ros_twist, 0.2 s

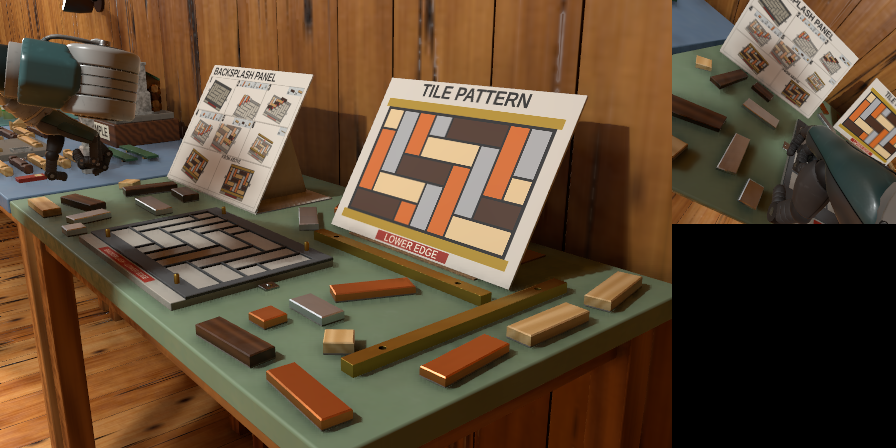R 404 112 948, 2 0 -100, 100 8 2, 28, tips 16 18 107, 16 76 108, 6 44 74, -10 40 66, -22 39 60. Base. Camera 197 -1197 1232, 47 83 -29, 87 -50 -2

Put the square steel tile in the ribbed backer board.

twist: {linear: {x: -0.058, y: -0.007, z: -0.164}, angular: {x: -0.03, y: -0.03, z: 0.02}}
gripper: {position: 0.028}
thumb: {thumb_x: 0.000, thumb_y: 0.000, thumb_z: 0.000}
index: {index_x: 0.000, index_y: 0.000, index_z: 0.000}
middle: {middle_x: 0.000, middle_y: 0.000, middle_z: 0.000}
ring: {ring_x: 0.000, ring_y: 0.000, ring_z: 0.000}
little: {little_x: 0.000, little_y: 0.000, little_z: 0.000}
cmd_vel: {linear: {x: 0.000, y: 0.000}, angular: {z: 0.00}}
